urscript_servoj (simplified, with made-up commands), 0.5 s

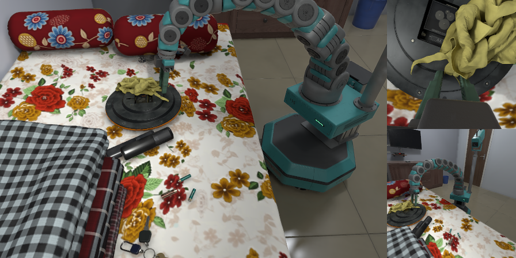R joints -5 14 20 11 -26 25 -15, 674 -257 54, 19 -2 -98, -13 -99 -1, 28. Torso joints 210. Camera 1035 641 771, -35 -62 -70, -87 49 -1
servoj([-0.0849, 0.2415, 0.3518, 0.1993, -0.4486, 0.4378, -0.2596])
rq_move(166)
set_torso([0.210])

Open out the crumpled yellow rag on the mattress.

servoj([-0.0817, 0.2453, 0.3483, 0.2011, -0.4585, 0.4365, -0.2482])
rq_move(204)
